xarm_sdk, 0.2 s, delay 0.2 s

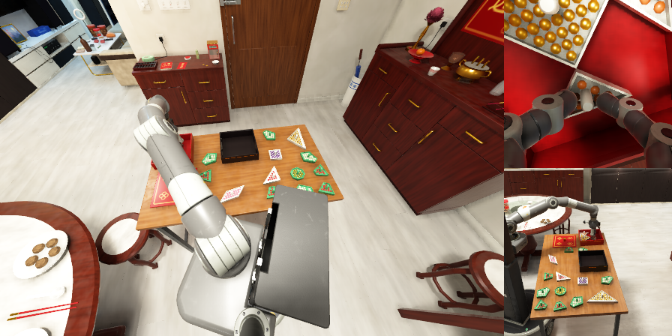R 624 -523 52, 10 1 -100, 99 5 10, 19, tips 0 -23 175, 30 121 160, 0 19 178, -30 125 157. Base. Head -76 53. Camera -42 85 813, 15 -58 -80, -97 -25 0
arm.set_servo_cartesian([623.9, -522.6, 51.7, 174.3, 0.0, 93.2])
arm.set_gripper_position(106)
arm.move_thumb(0.0, -23.3, 175.2)
arm.move_index(30.3, 121.5, 159.8)
arm.move_middle(0.0, 18.9, 178.1)
arm.move_ring(-30.3, 124.6, 157.2)
base.move(0.0, 0.0, 0.0)
head.move(-75.7, 53.2)

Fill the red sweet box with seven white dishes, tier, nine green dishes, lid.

arm.set_servo_cartesian([623.7, -522.1, 90.1, 174.3, 0.0, 93.2])
arm.set_gripper_position(117)
arm.move_thumb(0.0, -23.1, 176.3)
arm.move_index(30.3, 125.9, 156.0)
arm.move_middle(0.0, 21.0, 178.1)
arm.move_ring(-30.3, 123.8, 158.1)
base.move(0.1, 0.0, 0.0)
